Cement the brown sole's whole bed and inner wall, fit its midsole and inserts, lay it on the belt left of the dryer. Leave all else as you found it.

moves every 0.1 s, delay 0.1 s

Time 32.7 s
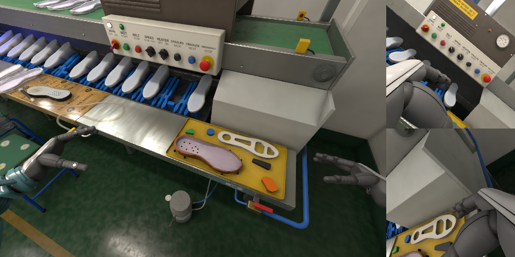C548 R593604308411520540545538581096t515488623i521606624m504606625e590606208 L429589315598507518517511402096t515512623i521394624m504394625e409605217 E508548

hold
R500496500e504494496 L500497500
R500489500e511484492 L500489499e500492500
R500482499e514474489 L500482499e500485500
R500482499e514471490 L500481500e500483500
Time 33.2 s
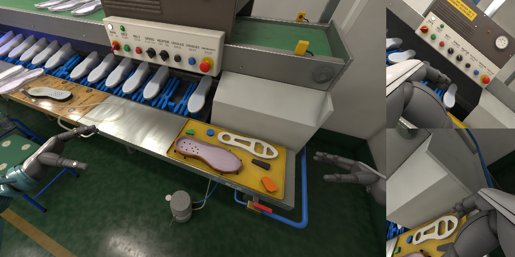C548 R593603309411520540545538581096t515488623i521606624m504606625e594604206 L429589317598507518517511402096t515512623i521394624m504394625e409605218 E508548

R500486500e512475491 L500486500e500485500
R500495501e510485494 L500495501
Re506494497
hold
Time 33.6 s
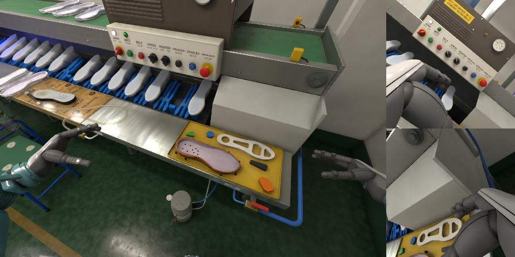C548 R594605311411520540545538581096t515488623i521606624m504606625e598602206 L429590319598507518517511402096t515512623i521394624m504394625e410606220 E508548

hold
hold
hold
B500503499
B502510497
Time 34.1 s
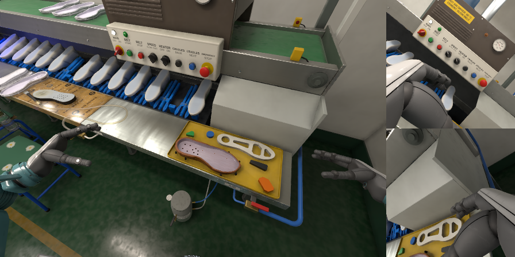C548 R594604311411520540545538581096t515488623i521606624m504606625e598601205 L429589318598507518517511402096t515512623i521394624m504394625e410606220 E508548

B504520495
B505532492
B506542489
B508549487
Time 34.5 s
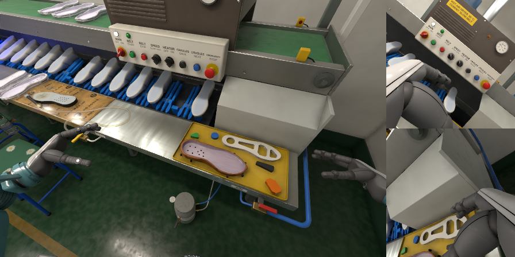C548 R593604311411520540545538581096t515488623i521606624m504606625e600601205 L429589318598507518517511402096t515512623i521394624m504394625e412606219 E508548

B510555485
B511560484
B511563483
B511564483
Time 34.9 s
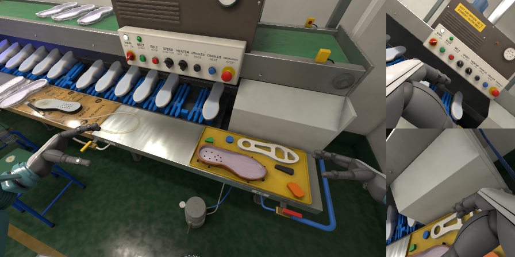C548 R594604311411520540545538581096t515488623i521606624m504606625e602601205 L429589318598507518517511402096t515512623i521394624m504394625e413606219 E508548

B511563483
B510560484
B509555485
B508549487
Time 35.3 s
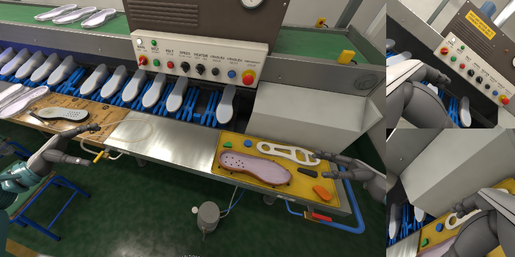C548 R594604311411520540545538581096t515488623i521606624m504606625e602601205 L429590318598507518517511402096t515512623i521394624m504394625e413606219 E508548

B507541489
B505531491
B504521494
B502511497
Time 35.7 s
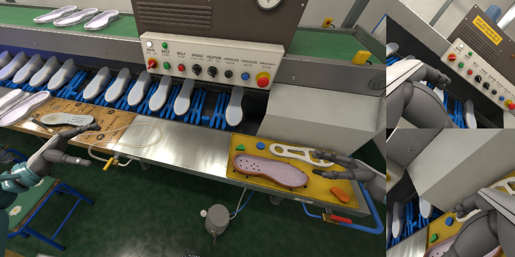C548 R594604311411520540545538581096t515488623i521606624m504606625e600601205 L429590318598507518517511402096t515512623i521394624m504394625e411606220 E508548

B502506498
B507510497
B515521493
B523532490
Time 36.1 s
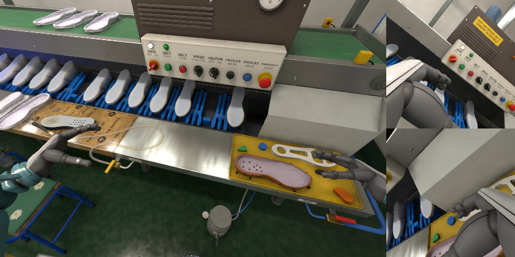C548 R593604311411520540545538581096t515488623i521606624m504606625e598601206 L429589319598507518517511402096t515512623i521394624m504394625e409606221 E508548

B529541487
B533546485
B535549484
B535550483
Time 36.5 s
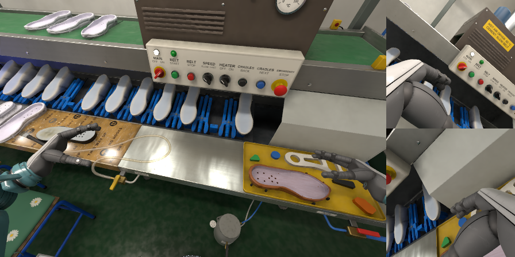C548 R594604311411520540545538581096t515488623i521606624m504606625e601601204 L429589319598507518517511402096t515512623i521394624m504394625e412606218 E508548

R500500500 B534549484
B532545485
B527538487
B521530490
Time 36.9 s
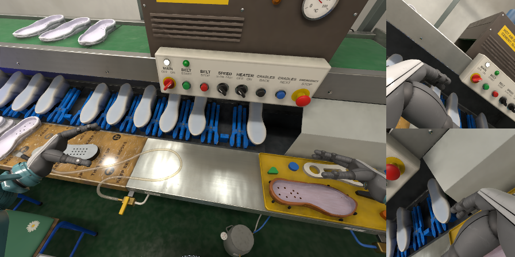C548 R594604311411520540545538581096t515488623i521606624m504606625e601601204 L429590318598507518517511402096t515512623i521394624m504394625e412606218 E508548

B514520494
B507509497
hold
hold
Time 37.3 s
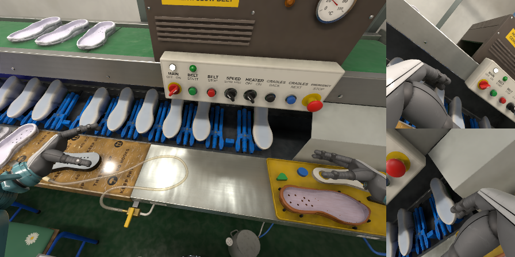C548 R594604311411520540545538581096t515488623i521606624m504606625e598601205 L429589318598507518517511402096t515512623i521394624m504394625e410606220 E508548

hold
hold
hold
hold
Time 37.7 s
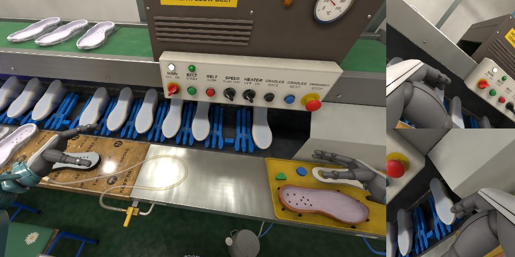C548 R594604311411520540545538581096t515488623i521606624m504606625e598601205 L429589318598507518517511402096t515512623i521394624m504394625e410606220 E508548

E502501
E510506
E517510
E516509
hold
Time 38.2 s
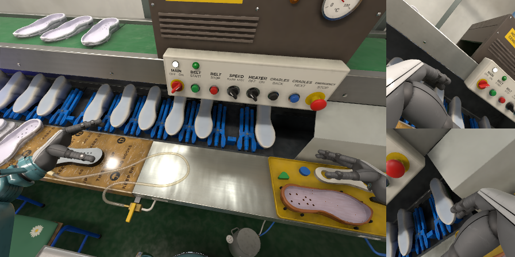C549 R596604308412520543548538579096t515488623i521606624m504606625e597601202 L432589321599507515514511402096t515512623i521394624m504394625e409606224 E510549

hold
hold
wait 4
Rt511507502i500505498m500502500
Rt543533499i502515493m500510498
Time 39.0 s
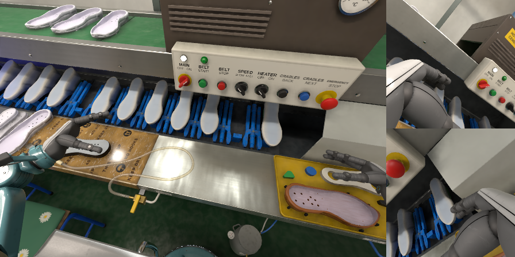C550 R599604305414520546550538578096t515488623i521606624m504606625e596600199 L435589323599507511510511401096t515512623i521394624m504394625e409605227 E512550

Rt559563483i504530481m500524494
Rt545585463i505529479m500538483
Rt502587452i504524478m500535480
Rt484557466m500517488
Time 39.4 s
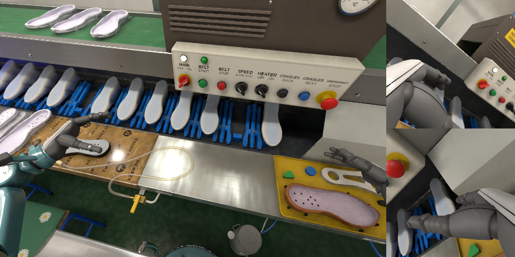C550 R599604305414520546550538578072t575544610i525632609m504631619e596600199 L435589323599507511510511401096t515512623i521394624m504394625e409605227 E512550

Rt481529482i501505495m500508492
Rt490508495i500496503m501501498
Rt497501500i498476513m501487508
Rt502497503i497453511m501459516
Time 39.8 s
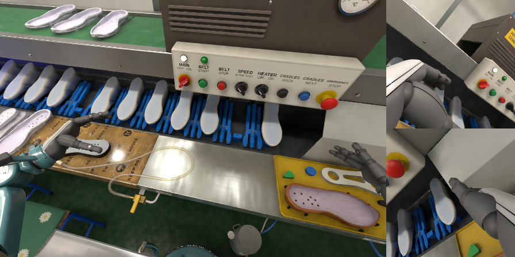C550 R599604305414520546550538578027t559602575i526638603m504650605e596600199 L435589323599507511510511401096t515512623i521394624m504394625e409605227 E512550

Rt505495504i497451502m500446510
Rt505495502i499465493m500451497
hold
Rt502498501i500494496
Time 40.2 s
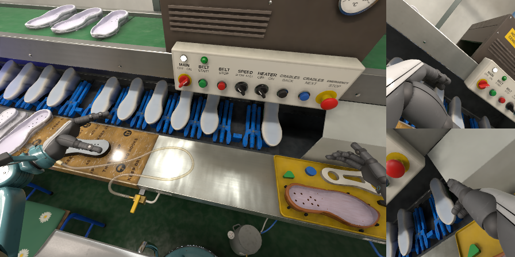C550 R599604305414520546550538578000t563597578i523584607m505591615e596600199 L435589323599507511510511401096t515512623i521394624m504394625e409605227 E512550

Rt501499502m500496497
hold
Rm500499499 Li499500500m500504500
Li498500500m500524497
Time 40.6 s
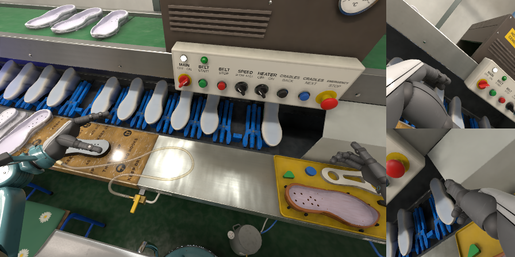C550 R599604305414520546550538578000t565596580i523581605m505584611e596600199 L435589323599507511510511401096t515512623i521394624m504394625e409605227 E512550

Li496500500m501551480
Li495500500m502555456
Lm502535456
Lm501513473
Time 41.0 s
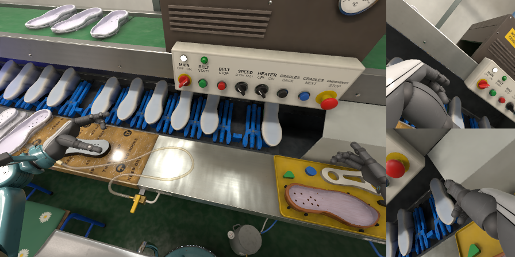C550 R599604305414520546550538578000t565596580i523581605m505584611e596600199 L435589323599507511510511401074t515512623i517395624m505451595e409605227 E512550

hold
Lm500501495
Ri500495498m500495498 L499500500t500499501i500503501
R493498500505497498500i500494495m500493495 L489503504502499506500t500493501i500508501
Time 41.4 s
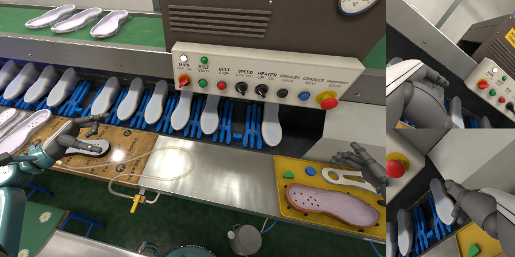C550 R599604305414520546550538578000t565596580i523580605m505584611e596600199 L435589323599507511510511401071t515512623i515396624m506456576e409605227 E512550

R484496500512494496500i500493495m500492495 L476507508504498513500t500489502i500513501
R478495500516492495500t499500500i499493496m500493496 L469509510504498517500t500487501
R477494500517492495500t500500499i500498500m500498500 L467510511504498518500t500489500i500505498
R477494500517491495500 L468510511504498519500t500494499i500506490
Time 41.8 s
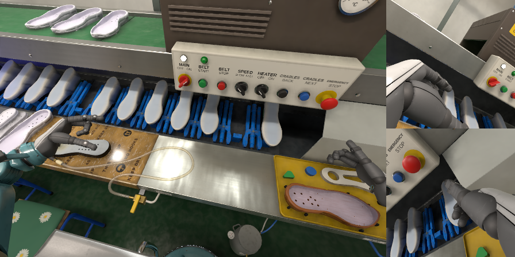C550 R592602304411518542545521587000t564596580i523572599m505574605e590604200 L425592327596524514510518402051t515500626i516410626m506456575e402602231 E512550

R477494500517491495500t501500500 L468510511504498519500t500498497i500510483
R477495500517492495500i500500501 L468510511504499518500t500495493i500510484
R478495500517492495500 L468510511504499518500t501489485i501509490
R478494500516491494500t499500500 L468510511503499519500t500490484i501510497
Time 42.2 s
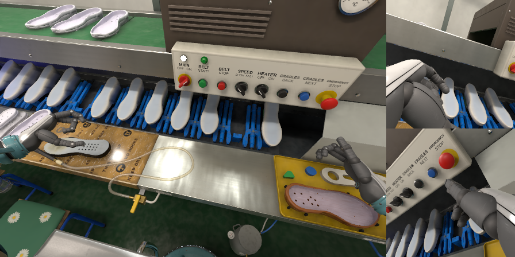C550 R583600304408516536536499593000t565596580i523572601m505575606e585607202 L413597331587545518507525403040t516494623i516421611m506456575e396599235 E512550

R478494500516491494500 L469510511503500519500t500490488i501509499
R477494500517492495500 L469510511502500519500t501490495i501505500
R477494501517492495500 L468510512502500519500i500501500
R478494500516491495500 L468510511502501519500t500498499i501505499m500500499
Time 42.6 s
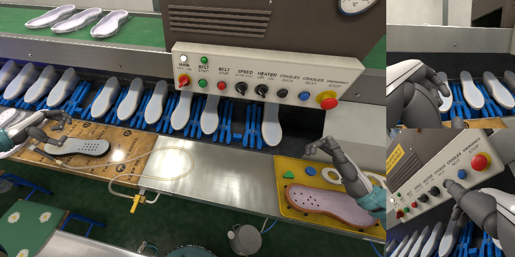C550 R573597304405516527522470593000t564596580i523572601m505575606e578610208 L397603337570569521498531405020t517479607i517431608m506456575e388593241 E512550

R478494500516491494500 L468511511502502519500t499504500i500501500
R477494500517491495500 L468513510501502519500t500499500
R477494500517492495500e495502513 L468513510500502519500t500497499i500502499
R477494500516492495500e503500510 L468514509500502518500t501488497i502510496m500500498
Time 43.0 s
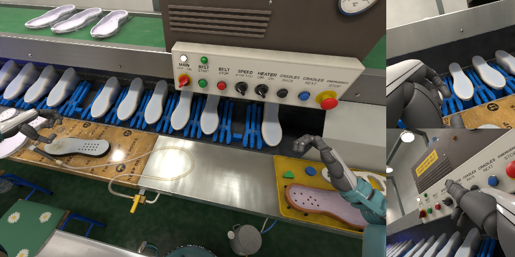C550 R563594304403518519507447585000t564596580i523572601m505575606e575612214 L383608341550584521487531406019t516478607i517433608m506456574e383588247 E512550

R478494500516492494500e503500511 L468515508500502518500t501498500i500499500m500500501
R478494500516492494500e498500515 L468516507499503519500t500500501m500500501
R477493500517491495500e500500515 L467517507498503519500
R477493500517491495500e506498514 L467519505498504519500
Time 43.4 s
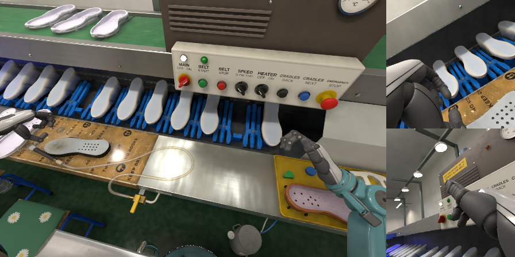C550 R553592304403522512492428569000t564596580i523572601m505575606e576612219 L368615345526595518475525406014t517474606i518433607m506457574e379582252 E512550

R478494500516492495500e505498514 L468520503497504518500
R478494500516492495500 L468521501497504518500
R477494500516491494500e500498517 L467523500496505518500
R477493500517491494500e506496517 L467525500495505518500
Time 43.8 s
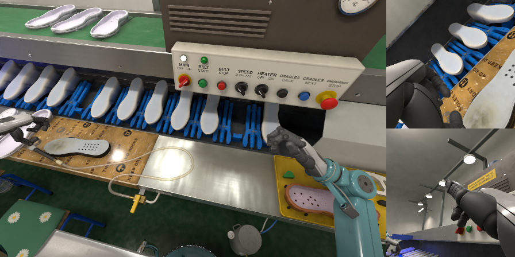C550 R544589304404528506479415548000t564596580i523572601m505575606e577611226 L354624346502599514464514408015t517474607i517432607m506457574e377578258 E512550

R477493500517492495500e505496517 L467524500495505517500
R477493500516492495500e499498518 L478517499496504512500
R477493500516492495500e496498520 L490506499
R478493500517492494500e502495519 L498501500
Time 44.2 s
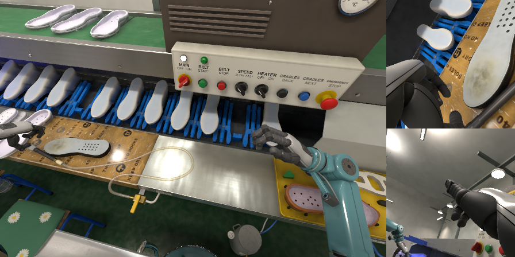C550 R534587303406535502467409523000t564596580i523572601m505575606e577610233 L342632345483598508457500410015t517474607i517432607m506457574e377575264 E512550

R477493499517492494500e506493519
R477494499516491495500 L501500500
R478494499516492495500
R485495500511494496500
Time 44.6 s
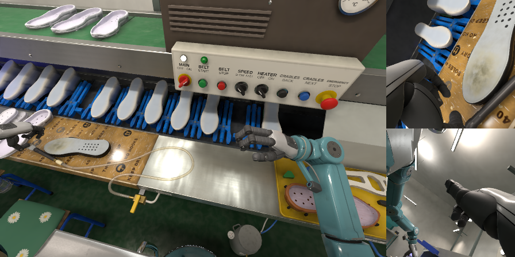C550 R524584303409542500458409496000t564596580i523572601m505575606e578607241 L342632345482598508457500410015t517474607i517432607m506457574e377575264 E512550

hold
R499500500
hold
hold
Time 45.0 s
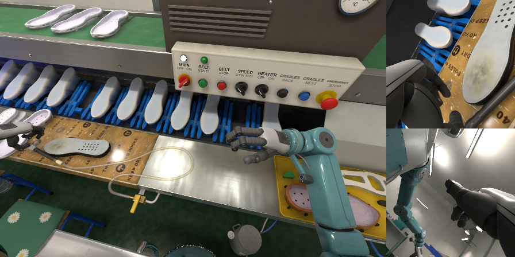C550 R521584303410544500456411489000t564596580i523572601m505575606e577607243 L342632345483598508457500410015t517474607i517432607m506457574e377575264 E512550

L490515499502499503500
L482529497503499506500
L485530497
L493522499501500502500
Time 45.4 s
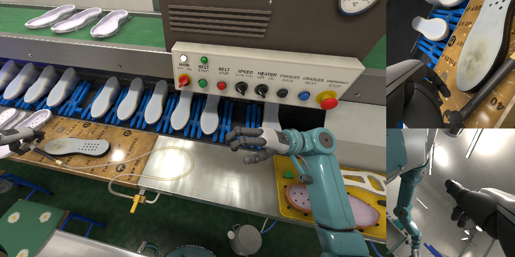C550 R521584303410544500456411489000t564596580i523572601m505575606e577607243 L337640344478597510458500409015t517474607i517432607m506457574e379577266 E512550

L498518500
L500515500500500501500
L500509500
hold
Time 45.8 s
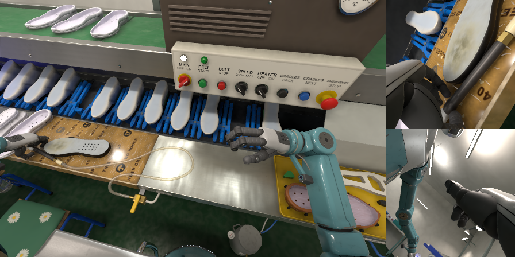C550 R521584303410544500456411489000t564596580i523572601m505575606e577607243 L336647344477597511458500409015t517474607i517432607m506457574e382578272 E512550

hold
Lt501497500i500502501
Lt501495500i500505501
hold
Li500505500
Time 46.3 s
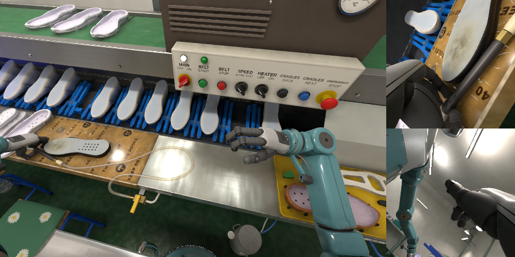C550 R521584303410544500456411489000t564596580i523572601m505575606e577607243 L336647344477597511458500409009t518471607i517436608m506457574e382578272 E512550

Lt500498500i501506500
Li501506500
Lt500502499i500501499
Lt500497497i500503497m500500499
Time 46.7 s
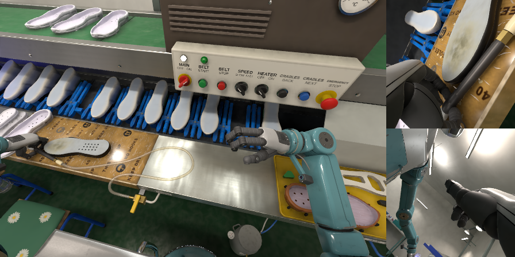C550 R521584303410544500456411489000t564596580i523572601m505575606e577607243 L336647344477597511458500409007t518470607i518440609m506457574e382578272 E512550

Lt500492496i501507495m500500497
Lt501489496i502510495
Lt501493497i502508496m500500497
Lt501495498i501506498m500500497
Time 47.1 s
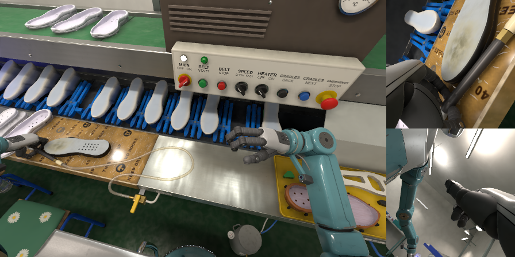C550 R521584303410544500456411489000t564596580i523572601m505575606e577607243 L336647344477597511458500409005t518468606i518441607m506457571e382578272 E512550

Lt500497499i500505499m500500497
Lm500500497
Lm500500497
Lt500497498i501506497m500500497
